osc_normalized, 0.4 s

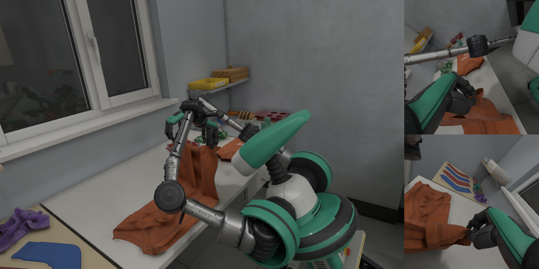R 692 -9 1029, 4 15 -99, 34 93 15, 0, tips 16 46 121, 23 59 125, 4 55 124, -13 54 122, -27 56 109. L 475 -11 1031, 0 1 -100, -17 99 1, 0, tips 15 -44 122, 21 -59 126, 3 -57 124, -13 -53 122, -28 -55 109. Base. Camera -112 749 1442, 60 -72 -35, -78 -61 -9

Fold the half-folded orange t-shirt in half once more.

[-0.004, 0.027, 0.021, 0.000, 0.000, 0.000, 0.99, 0.000, 0.000, 0.000, 0.000, 0.000, 0.000, 0.000, 0.000, 0.000, 0.000, 0.000, 0.000, 0.000, 0.000, 0.000, 0.001, 0.030, 0.021, 0.000, 0.000, 0.000, 1.00, 0.000, 0.000, 0.000, 0.000, 0.000, 0.000, 0.000, 0.000, 0.000, 0.000, 0.000, 0.000, 0.000, 0.000, 0.000, 0.000, 0.000, 0.000]
